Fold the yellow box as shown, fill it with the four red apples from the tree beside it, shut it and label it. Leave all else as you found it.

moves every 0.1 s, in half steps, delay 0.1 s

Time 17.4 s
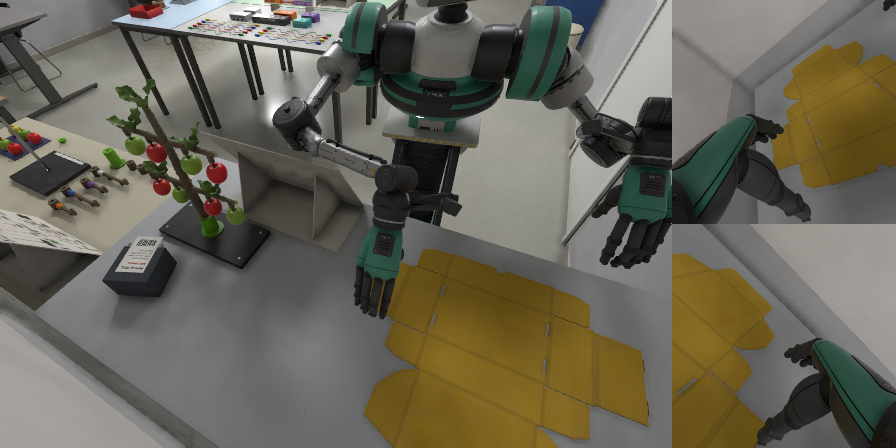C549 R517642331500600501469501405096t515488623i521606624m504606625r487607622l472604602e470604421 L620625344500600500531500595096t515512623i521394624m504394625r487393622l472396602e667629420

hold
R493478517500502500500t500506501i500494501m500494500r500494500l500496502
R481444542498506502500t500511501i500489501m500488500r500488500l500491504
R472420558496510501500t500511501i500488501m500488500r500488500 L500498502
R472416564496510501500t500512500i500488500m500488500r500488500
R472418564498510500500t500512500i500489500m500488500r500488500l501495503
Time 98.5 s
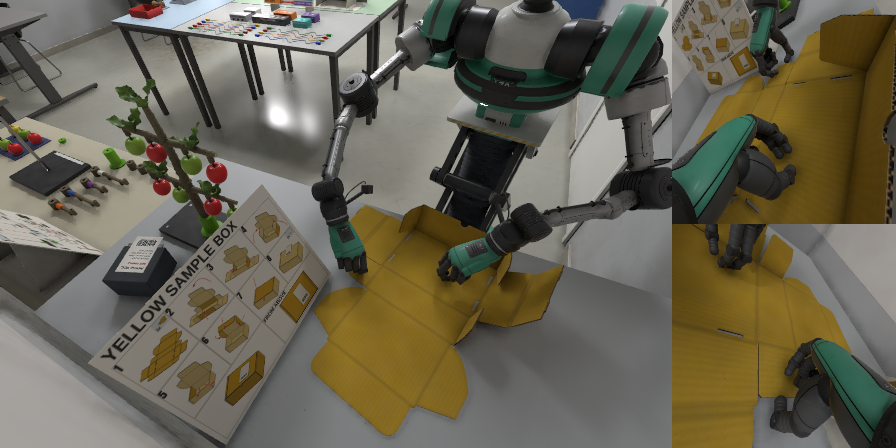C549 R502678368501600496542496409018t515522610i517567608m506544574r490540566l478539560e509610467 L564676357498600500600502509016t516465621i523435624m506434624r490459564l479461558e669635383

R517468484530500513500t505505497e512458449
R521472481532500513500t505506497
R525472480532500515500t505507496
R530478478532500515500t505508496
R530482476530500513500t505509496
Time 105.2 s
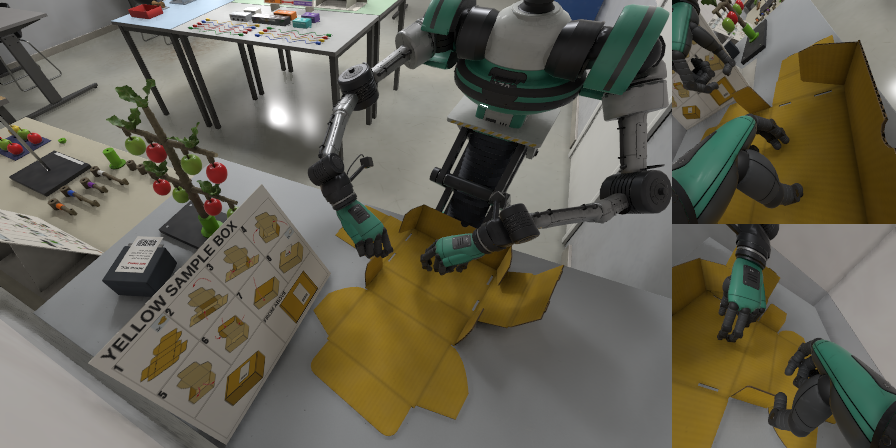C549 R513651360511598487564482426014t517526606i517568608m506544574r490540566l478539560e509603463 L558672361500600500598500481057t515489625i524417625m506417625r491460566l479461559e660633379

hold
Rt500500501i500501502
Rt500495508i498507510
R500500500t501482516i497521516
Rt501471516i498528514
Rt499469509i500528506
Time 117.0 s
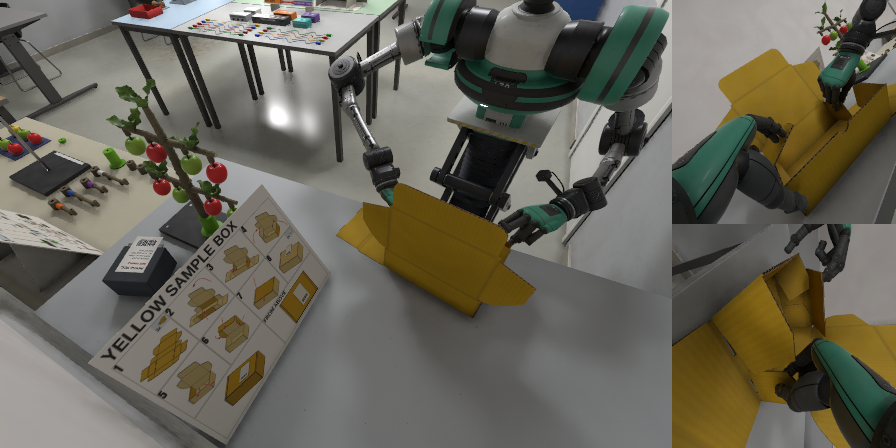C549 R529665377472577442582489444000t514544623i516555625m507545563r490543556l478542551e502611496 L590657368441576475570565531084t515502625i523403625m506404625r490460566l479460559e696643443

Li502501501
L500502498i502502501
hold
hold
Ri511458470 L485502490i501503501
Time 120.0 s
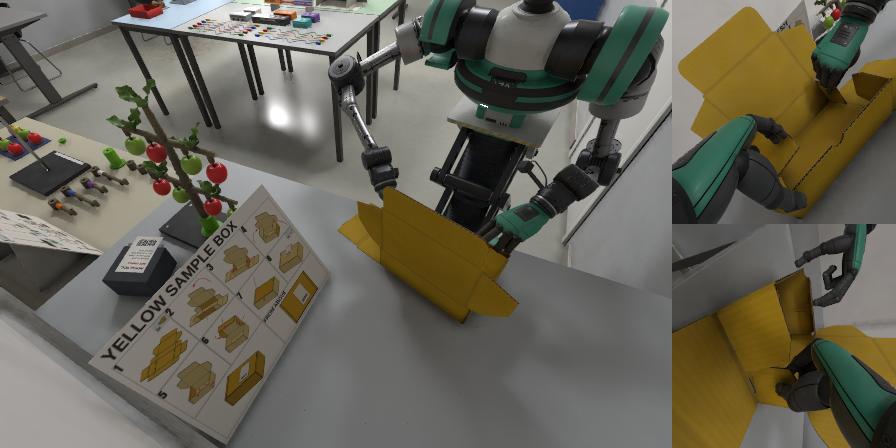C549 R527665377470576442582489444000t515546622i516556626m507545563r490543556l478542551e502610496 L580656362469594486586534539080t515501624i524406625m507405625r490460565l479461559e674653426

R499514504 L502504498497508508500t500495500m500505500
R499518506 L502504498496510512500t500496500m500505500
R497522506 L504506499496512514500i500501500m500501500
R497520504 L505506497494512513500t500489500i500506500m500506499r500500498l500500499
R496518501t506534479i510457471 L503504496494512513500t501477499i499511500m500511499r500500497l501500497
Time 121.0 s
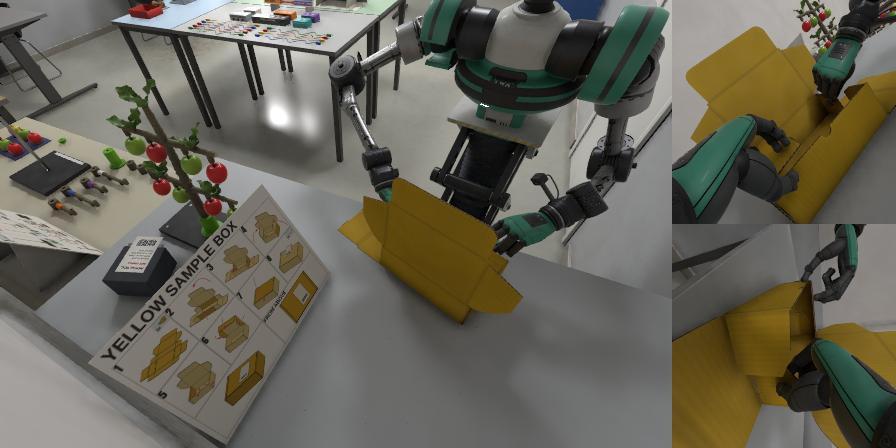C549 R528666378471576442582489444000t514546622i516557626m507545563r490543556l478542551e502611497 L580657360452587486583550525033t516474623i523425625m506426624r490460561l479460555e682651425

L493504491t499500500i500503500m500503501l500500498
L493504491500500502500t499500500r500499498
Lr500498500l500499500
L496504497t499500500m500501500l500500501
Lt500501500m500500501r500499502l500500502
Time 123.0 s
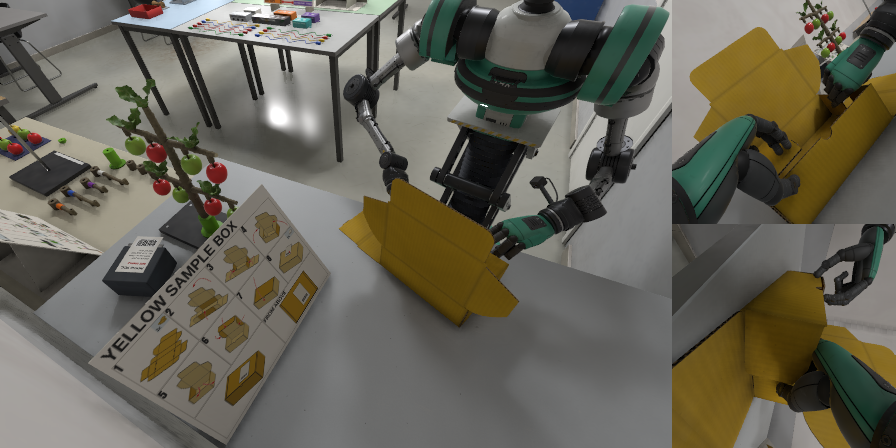C549 R528666378449553433576492436000t513546622i516556626m507545563r490543556l478542551e513629505 L579657359450586485582552524036t516479624i524427625m506428625r490459565l479461558e681651425

R498516502501500504500 L497504495501500496500t499503501i500497501m500497501
R498518502497502508500 L495504493503500492500t499512501i500489501m500488501r500500501l500500501
R498518502494502509500 L495506493504500490500t499520501i500480501m500479501
R497518504496502510500 L495506495504500490500t500520500i500481500m500480500l500500501
Rt507536477i509459473 L495504495502502490500m500484499
R497520504499500506500 L495504495502502490500m500490498
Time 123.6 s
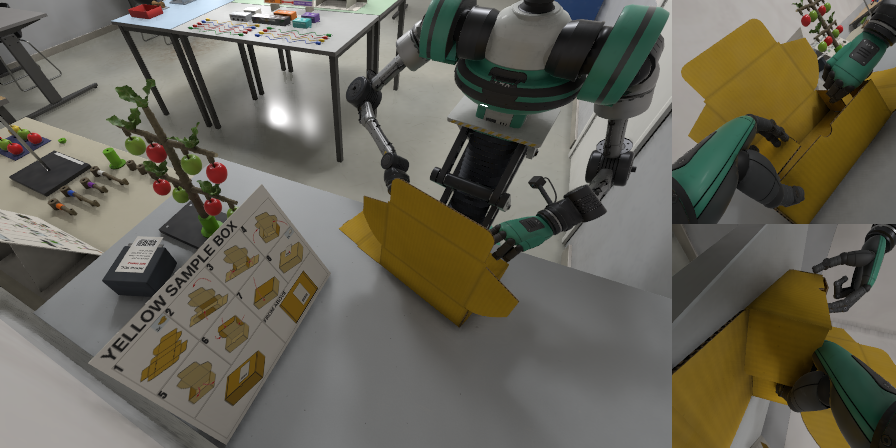C549 R528666378446549431576492436000t514545623i516556626m507545563r490543556l478542551e515631507 L579658358456589487585546526072t515496625i524409626m506409626r490459565l479461559e680651422

L495506493504500488500i499498499m500497499
L493508493506500487500m500502500
L493508491504500486500
L493510491504500486500
L495510491504500486500m500502501
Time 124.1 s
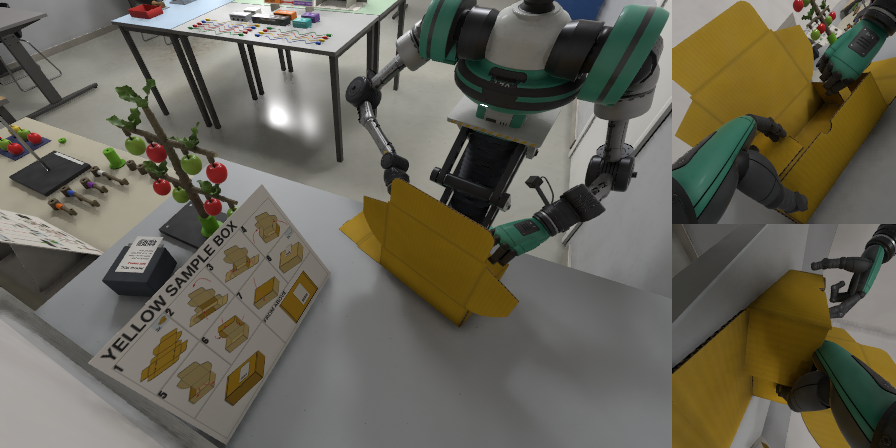C549 R528666378447549431576493436000t514545623i516556626m507545563r490543556l478542551e515631507 L577660357465593490589536526085t515503625i523403625m507402625r490459566l478461559e677651416

L493510493504500486500i500501501m499502501
L493510493504500485500
L493510493504500485500i501501500
L493510493504502486500
L493512495504502486500m500501500
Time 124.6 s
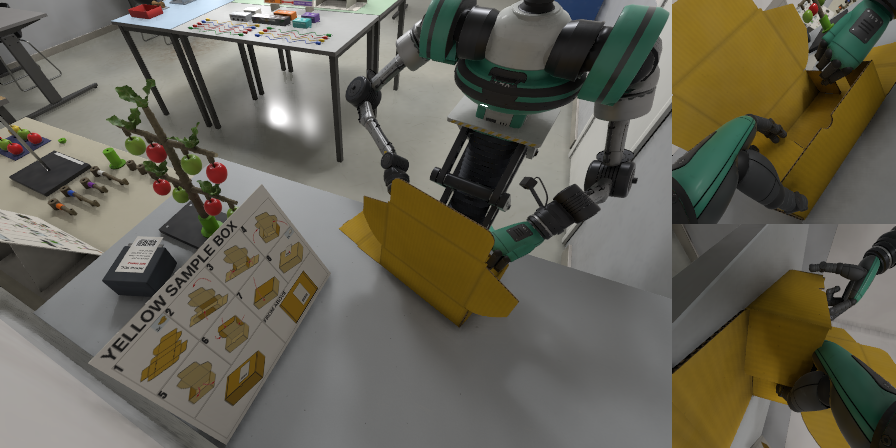C549 R528666378447549431576493436000t514545623i516556626m507545563r490543556l478542551e515631507 L576662355478597494594523527083t515503625i524405626m506404626r490459566l478461559e672650409

L493512495504502485500
L493510495504500486500
L497506495503500492500
hold
hold
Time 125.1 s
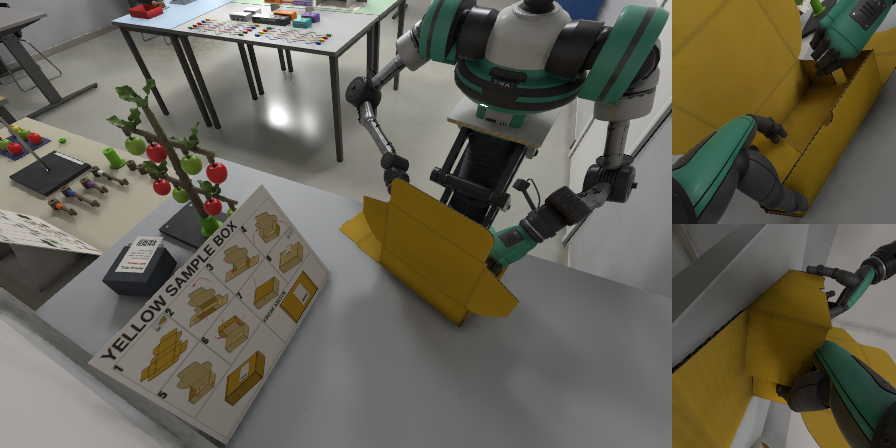C549 R528666378447549431576493436000t514545623i516556626m507545563r490543556l478542551e515631507 L576665354488599497596513526083t515503625i524404625m506405625r490459566l478461559e669649405

L498502498m499500500
L502502498500502498500t500498500i500504500m500503500
L520502499500516498500t500496500i500506500m500505500
L539502498500530498500t500496500m500505500
L539502496502536500500t500496500i500504500m500505500e525486484
L528502492502536502500t500496500m499505500
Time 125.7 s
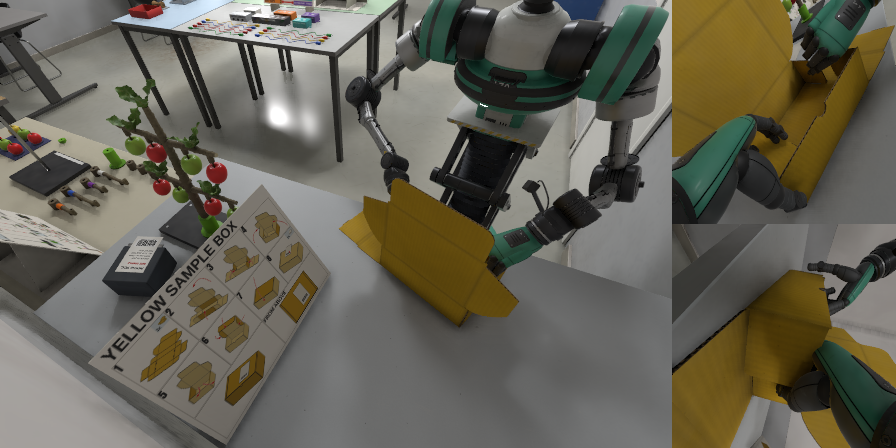C549 R528666378447549431576493436000t514545623i516556626m507545563r490543556l478542551e515631507 L580665355488599498598512515076t515499625i524410625m507406625r490459566l479461559e672647403

L514502488502536502500t500496500
L507502483503538505500t500499500i500502500m500502500
L501504480503538505500t500495500i499504500m500504500r500500499l500500499
L497504479503536505500m500503500r500500498l500500498
L491506480503536505500
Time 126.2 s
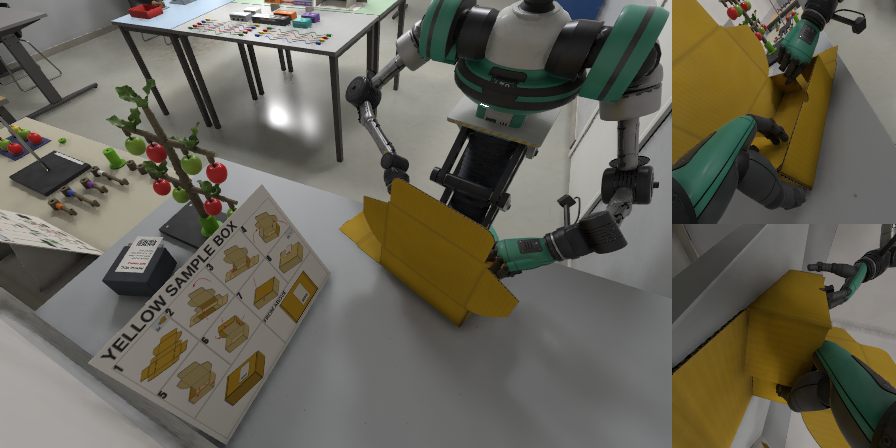C549 R528666378447549431576493436000t514545623i516556626m507545563r490543556l478542551e515631507 L583665352485599504597516481069t515495625i524413625m507408625r490459565l478461559e672644395

L483506481505538507500t500502500i500497500m499504500r500500502l501500501
L480506483505536507500r499500503
L478508482505536505500m499503500l500500502
L475510482507536505500r499500503l500500501
L471510481509536507500m500502500r500500504
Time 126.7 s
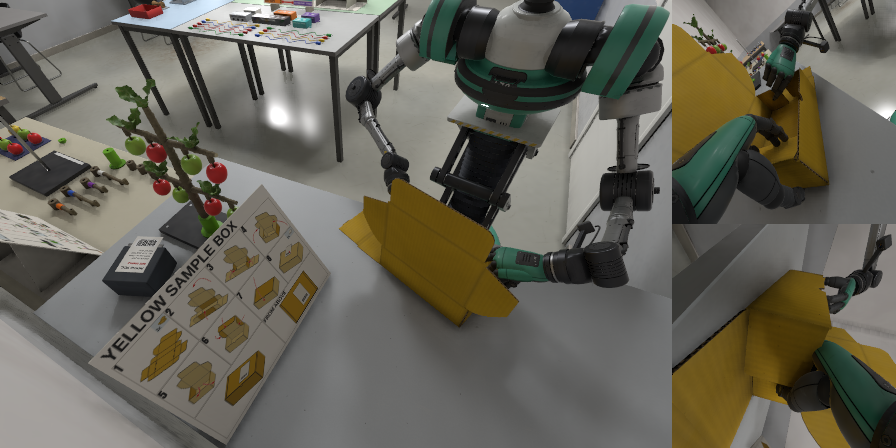C549 R528666378447549431576493436000t514545623i516556626m507545563r490543556l478542551e515631507 L580665348482597513584523450067t515494625i523412625m506411625r490460564l479461559e662638385

L469512481509536507500
L470512483507534505500r500500505
L481512491506522501500
L492512497
L498510498r500501504
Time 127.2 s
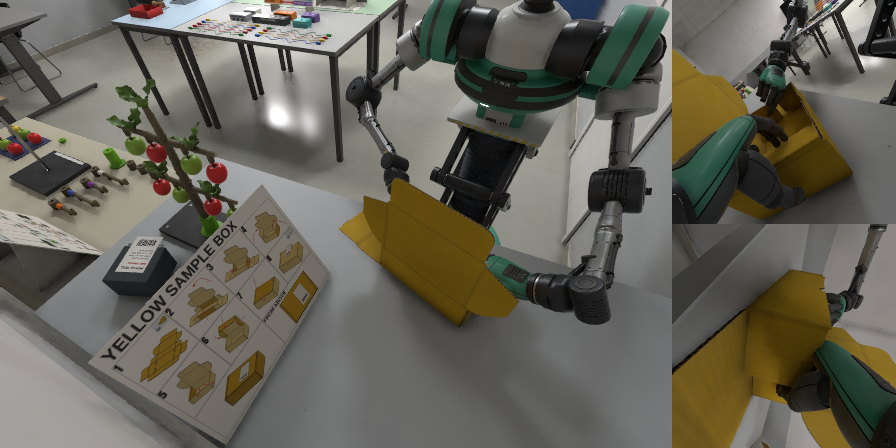C549 R528666378447549431576493436000t514545623i516556626m507545563r490543556l478542551e515631507 L573665344480595525564531430067t515494625i523412625m506413625r490459566l479461560e646629377

hold
Lt500498500i500503500m500503500r500501502
L499510496504500499500t500496500i500506500m500505500r501500500
L497510493506500501500m500505500r500500499
L497510491506498503500t500496500i500505500m500499500
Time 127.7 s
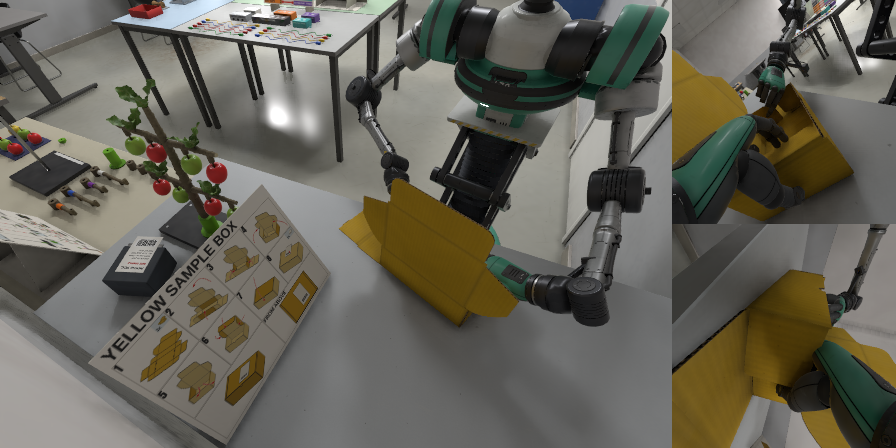C549 R528666378447549431576493436000t514545623i516556626m507545563r490543556l478542551e515631507 L573665344480595525564532430063t515493625i523415625m506415625r490460566l479461560e645629376

L497508491506498503500t500496500i500505500
L499508492i500501500
L499508492502500498500t499500500m500501500
L501508494501500496500t500494500i500503500m500505500l500500499
L501508496499500494500i500504500r500500499l500500498
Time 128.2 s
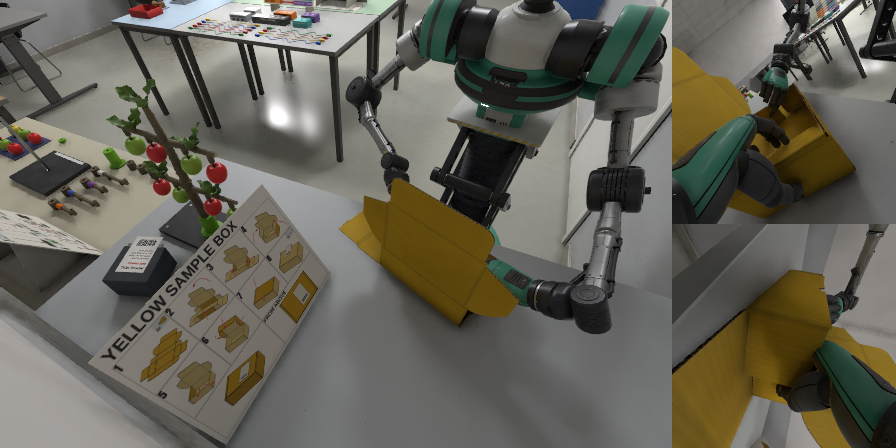C549 R528666378447549431576493436000t514545623i516556626m507545563r490543556l478542551e515631507 L573666343478594527563535431058t515489625i524418625m506414625r490459565l479461560e644627376

L501508494497500493500t500493499m500504499
L503508494495500493500t500494499i500506500m500504499
L503508492495500493500r500500499
L505508493495498493500m500505500
L505510493493498491500t500497500
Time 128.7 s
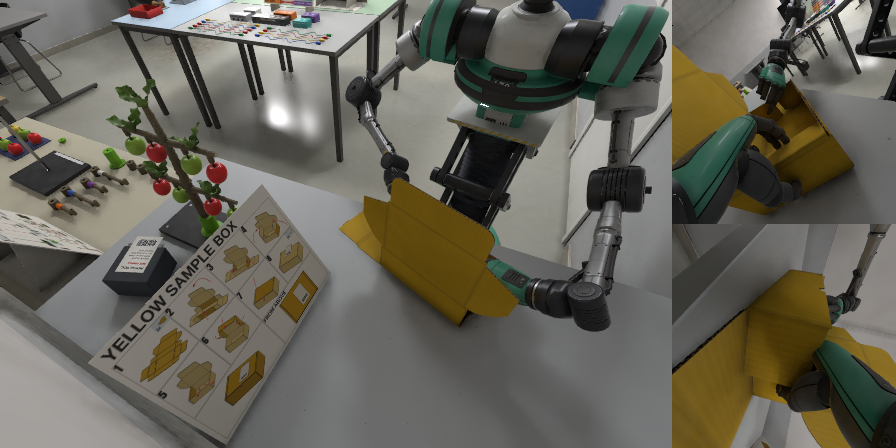C549 R528666378447549431576493436000t514545623i516556626m507545563r490543556l478542551e515631507 L573666342482595524564530429053t515485624i524418625m506416625r490459564l478461558e644627375

L505510493491500491500l501500499
L505512493490500488500
L505512493488500486500i499508499
L507514493488500486500t500498500i499508500
L507516491488498486500
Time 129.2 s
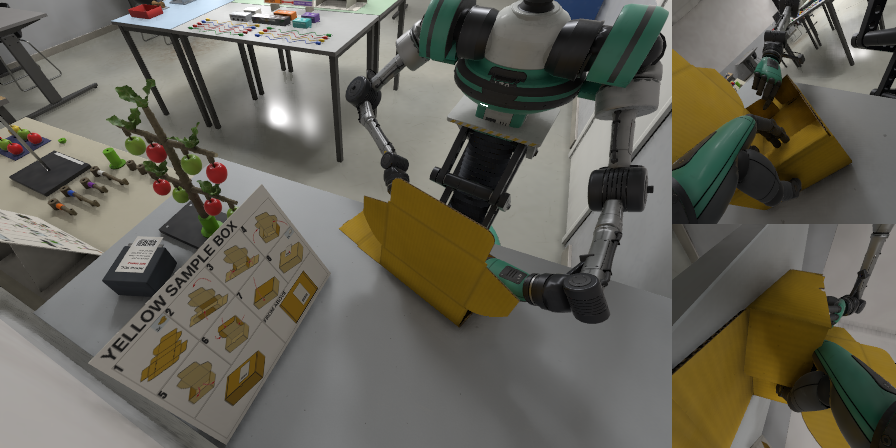C549 R528666378447549431576493435000t514545623i516556626m507545563r490543556l478542551e515631507 L573665342488598517565521427053t515483624i525416626m507414625r490459563l479461557e645627375

L507520491488498486500
L507522493488500486500
L507524491486500486500
L509526491486500484500
L509528491486498484500
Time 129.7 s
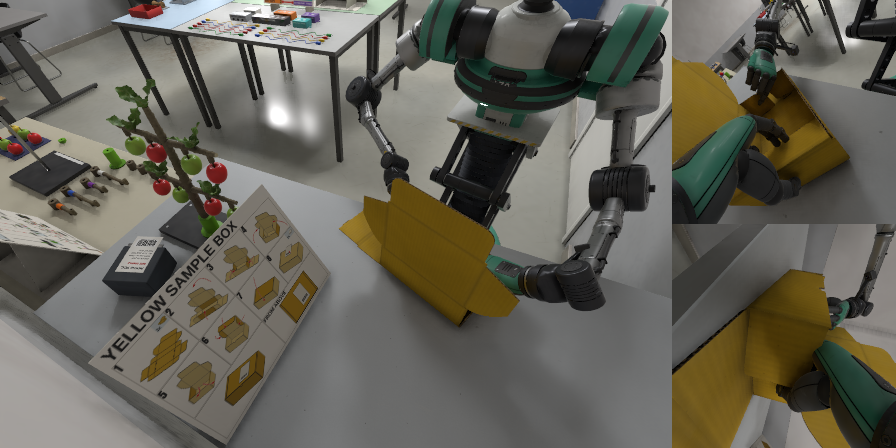C549 R528666378446549431576493435000t514545623i516556626m507545563r490543556l478542551e515631506 L573664341494599509566510426053t516481624i525415626m507412625r490459563l479461557e645627375

L510530489487498482500
L510534489487498482500
L509536491485498481500
L509538491485500481500m499510500
L509540491483500479500
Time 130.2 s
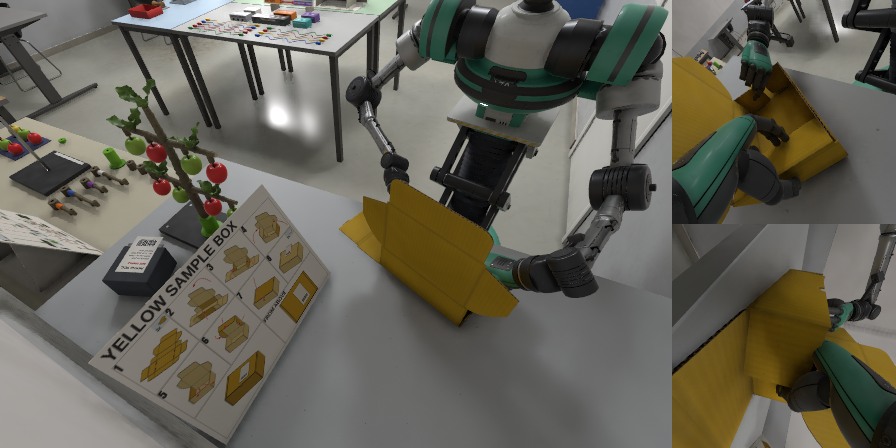C549 R527666378446549432576493435000t514545623i516556626m507545563r490543556l478542551e515631506 L573663341501600501566500425053t516481624i525414626m507411625r490459563l479461557e646626375

R500520498 L509544491483498479500
L512546490483498479500t500499499m499510500
Lt500497499m499510500r500500499
L514548488488498486500t500495499i499511499m499511500
Lt500494499l500499499
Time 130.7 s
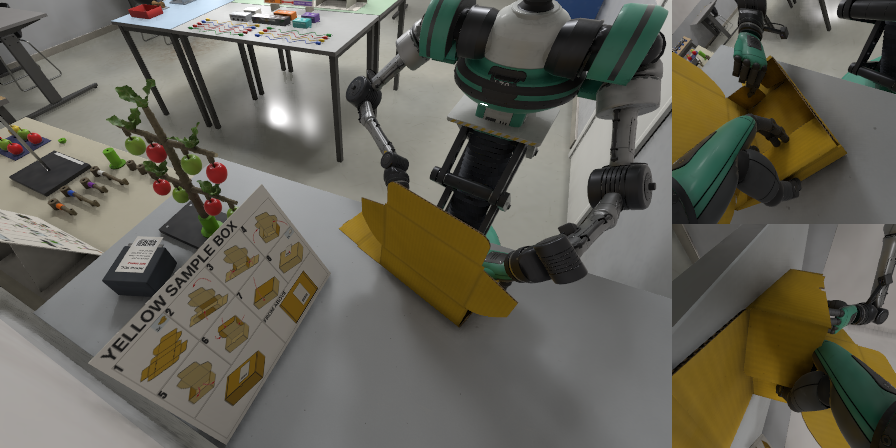C549 R527666378446549432576493435000t514545623i516556626m507545563r490543556l478542551e515631506 L573663342508600494566490425054t515483624i524415625m507413624r490459563l479461557e645626374

L514548486490498486500t500493499i499512500m499511500r500500499
Lt500491499m499512500
Lt501490499i499513500r500500499
L514548486492498489500t501489499m499513500
L512542490502498498500t500494499i499511500m499511500r500500501
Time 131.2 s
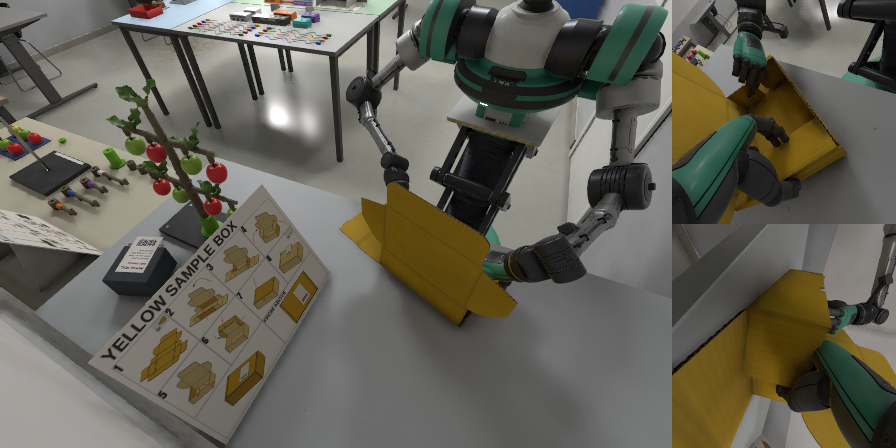C549 R527666378446549432576493435000t514545623i516556626m507545563r490543556l478542551e515631506 L572663342508599494566490425053t515482624i524415625m507413624r490459562l479460556e645626374

L509536491513498506500t500501500i499506501m500507501r500500502l500500502
L507530495518498513500t500506501i499502501m500504502l500501503
L504520501520498515500t500507501i500501501r500500502
L499512504522498518500t500507500r500500502
L497506506523498518500t500503500m500503501l500500501
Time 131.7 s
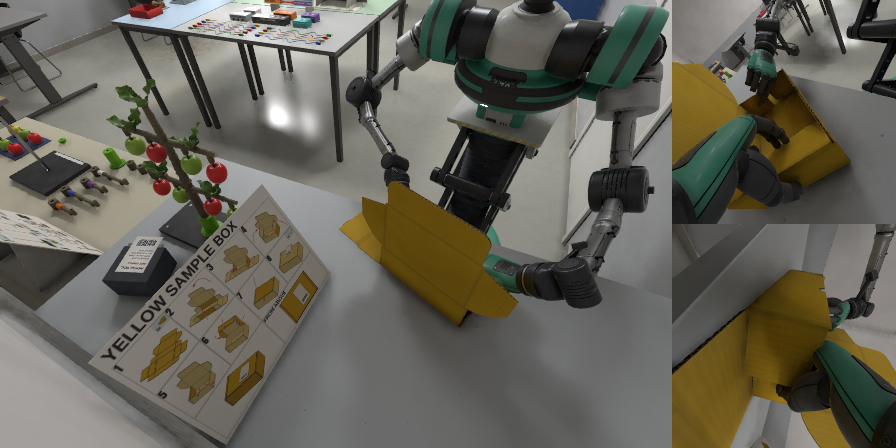C549 R528666378447549431576493436000t514545623i516556626m507545563r490543556l478542551e515631506 L573665343493599512566514427056t515488625i524417626m506416625r490459564l478461559e646627375

L495502503518498515500r500501501
L496502501512500512500t500499500m500501500r500501501
L498504502511500510500
L498504500509500507500t500498500m500502500
L498506500505500505500t500493500i499502499m500504499r500500499l501500499
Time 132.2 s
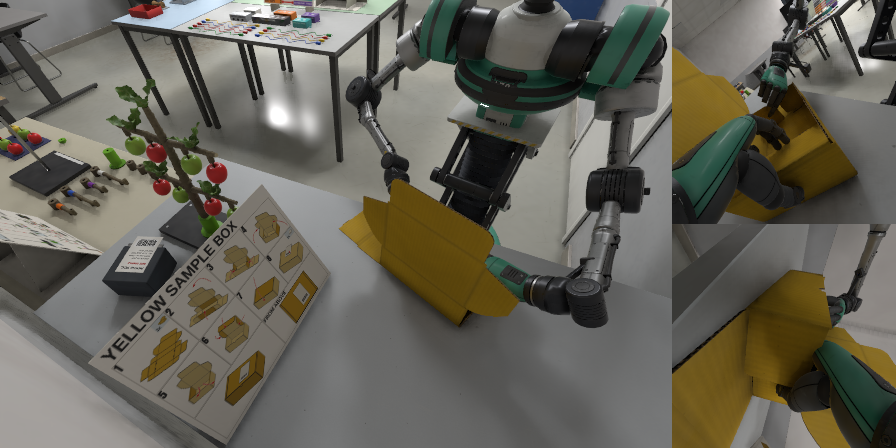C549 R528666378447549431576493436000t514545623i516556626m507545563r490543556l478542551e515631507 L572665344480594527564533431060t515493624i524417626m506418626r490460566l478461559e644628376

Lt501488500i499505500m500506499r500500497l501500497
L498504502t500485499i499506499m500506498
Lt500488499i500503500m500503499r500500497
Lt500491500i500499500m500501500r500500497l501500498
Lt500494500i500497500m500498501l500500498
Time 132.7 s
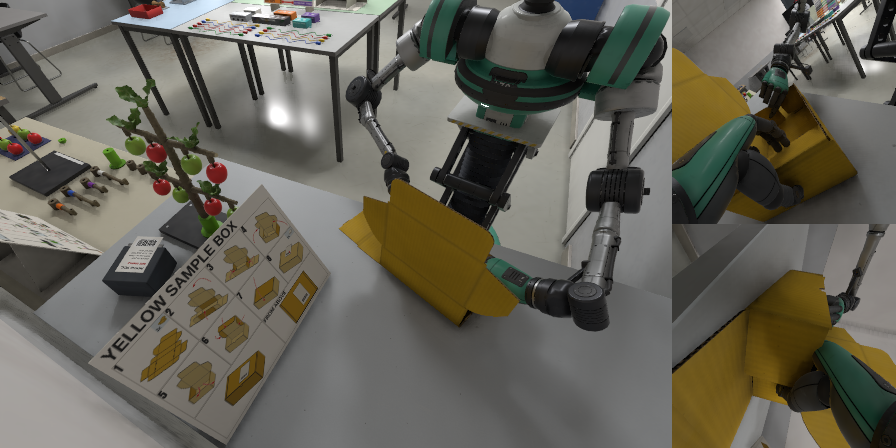C549 R528666378447549431576493436000t514545623i516556626m507545563r490543556l478542551e515631507 L572665344479594527564534431054t515491624i523422625m506422624r490460563l479461557e644628376

Lt500496500i500497500r500499497l500500498
R498518502500502502500 L498500498502500500500t500497500m500498500r500499499l500499499
R498518502504502499500 L501498494504500503500t500497500i500498500l500499500
R496516499507500497500 L501498494t500498500m500499500r500499502l500500501
R496514499507500495500 Ll500500502
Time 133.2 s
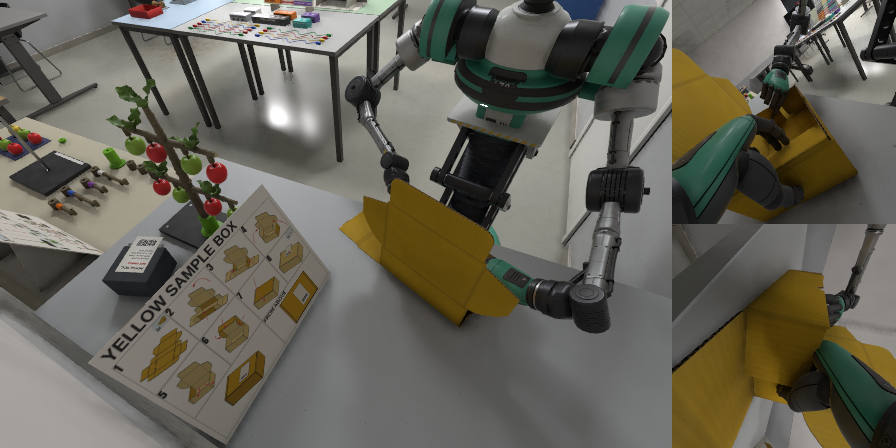C549 R528666378448553433576492435000t513546622i516556626m507545563r490543556l478542551e514630506 L572664343478593529563536431058t515492624i523418625m506419625r491459561l479460555e644628376

R496514501507502497500 Lr500500503
R496516501 L498500500t500499500l500500502
L496502501
L495504503
Lr499500501
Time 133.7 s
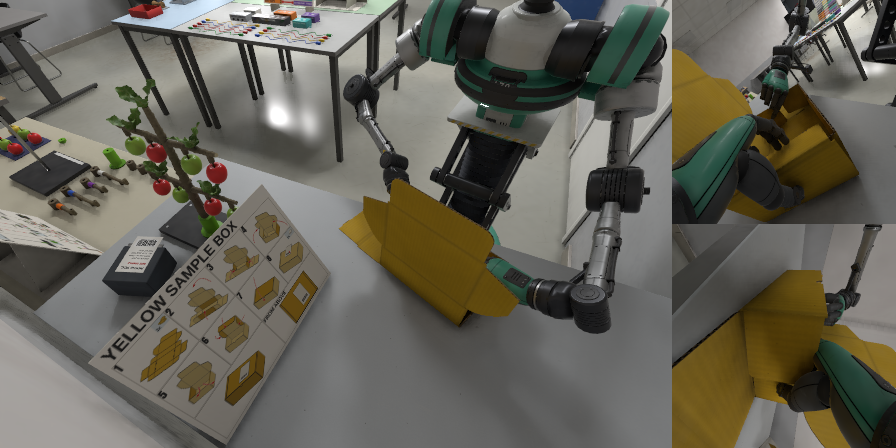C549 R528666378449555434575492435000t513546622i516556626m507545563r490543556l478542551e513629505 L572664344478593529563536431059t515493624i523418625m506419625r491459563l478460557e644627376

Lt500496500m500501500
Lt500494500i500501500m500502500r500500499l501500499
Lr500500498l501500498
Lt500490500i500503500m500504499r500500497
L498506500500500498500t501476498i500510500m500510498
L498508500t503461492i499517497m499517495r500499498l500499498
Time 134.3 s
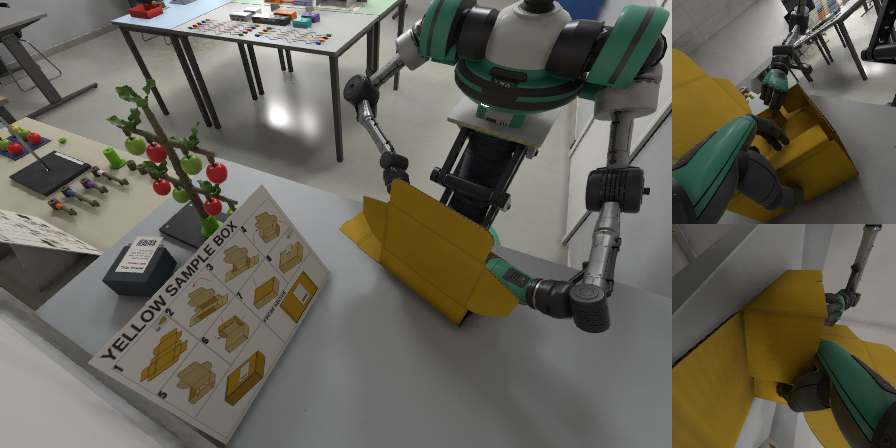C549 R528666378449555434575492435000t513546622i516556626m507545563r490543556l478542551e513629505 L572665344478593528563536431056t515492624i523420625m506421625r490459562l479460556e644628376

L498510500t504454487i499519496m499519494r500499497
L498510500498500498500l500499498
L498510500496500497500t504455485i498520495m499524493r500499497l500499498
L498510498497500495500t504456485l500499498
L501512496495500493500m499524492r500499498l500499498
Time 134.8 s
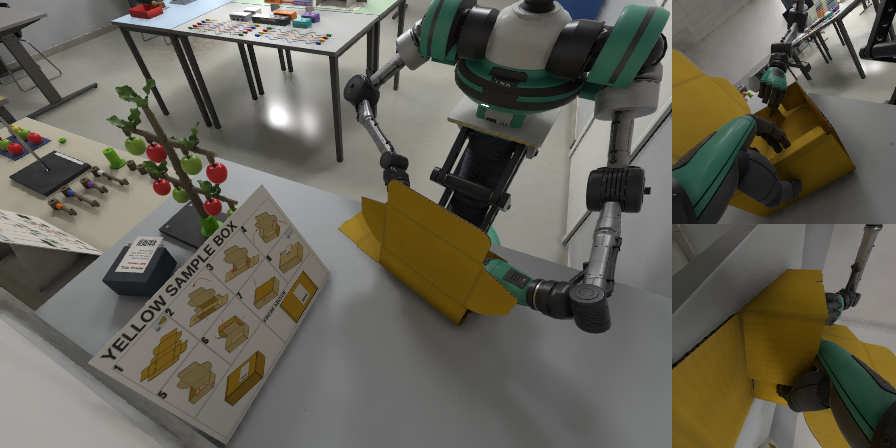C549 R528666378449554434575492435000t513546622i516556626m507545563r490543556l478542551e513629505 L572665343479594527564534431044t516484624i523426625m506424624r490458559l478459553e644627376

L501512496495500493500t503459486i499519495m499523492
L501514494495498493500t502465489i499516496m499521493
L503514492493498491500t501470492i499513497m500518495l501501500
L505514493490500488500t500476494i499511498m499516496r500500501l501501501
L505516493488500488500t500482496i499509499m499514497l501501502
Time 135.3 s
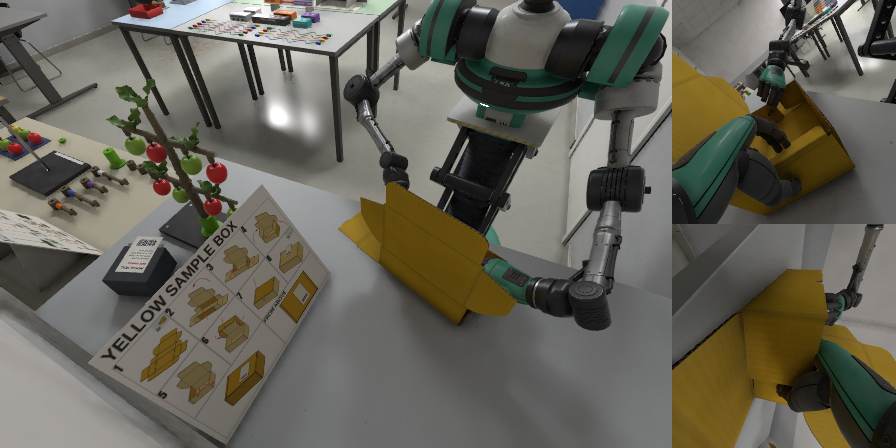C549 R528666378449554434575492435000t513546622i516556626m507545563r490543556l478542551e513629505 L573665343481595525564531430043t516483624i523426625m507423625r490457557l478458551e644627376

L506518491488500486500t499489498i500507499m499512498r500501502l500501502
L506518491490498486500t499496500i500504500m500509499r500501503l500501502
L506520491492498489500t500497500i500503500m500508500r500501503l500501503
Lr500501503
hold
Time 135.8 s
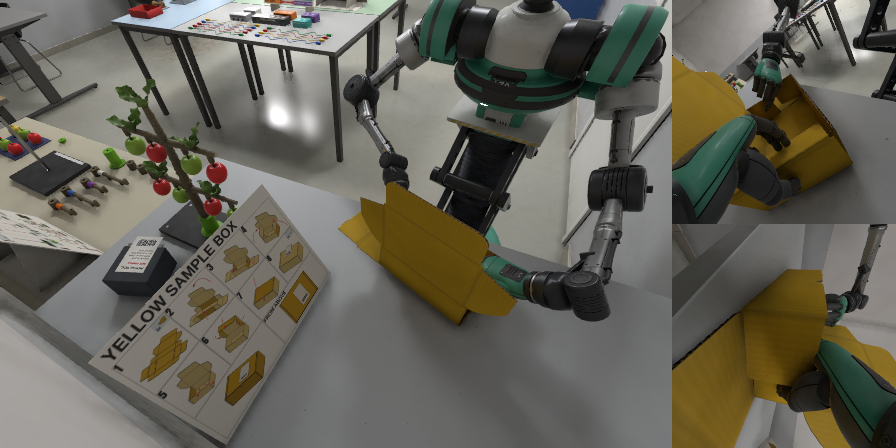C549 R528666378449554434575492435000t513546622i516556626m507545563r490543556l478542551e513629505 L573664342487597518566522428045t515481624i524423625m507420625r490459560l479460554e645627375

Lm499509499r500500502l500500501
hold
L502516498495500491500t500499500i500504500m499507500l500500501
L499508504492498489500t500503500i500501500m499503500r500500502l501501502
L497502506490498488500t500505500i500498500m499500500l501501503
L495498507490500488500t500505500m500499500r500500502
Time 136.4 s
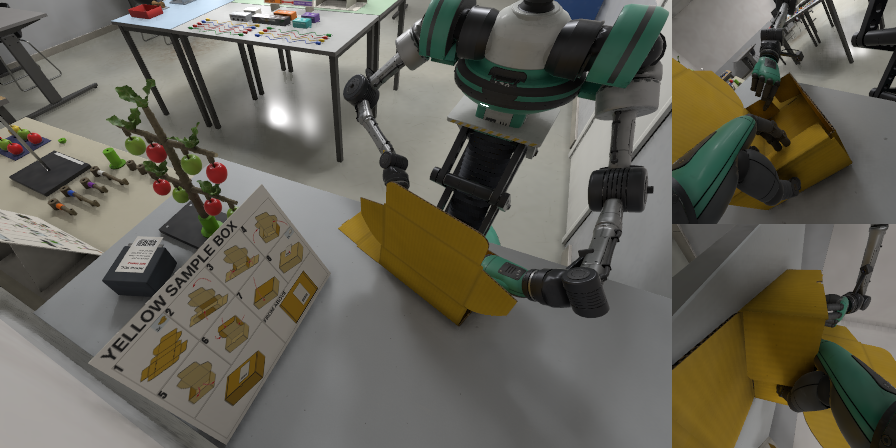C549 R528666378449554434575492435000t513546622i516556626m507545563r490543556l478542551e513629505 L573664343490598514567518428046t515483624i524422626m506421625r490459564l479461557e646628376

L493498507488500486500t500504500i500497500r500500502
L493496507482500483500t500502500m500499501
L493496505481500481500r500501501
L493496505482500483500t500499500
L491500505486500488500i500501500
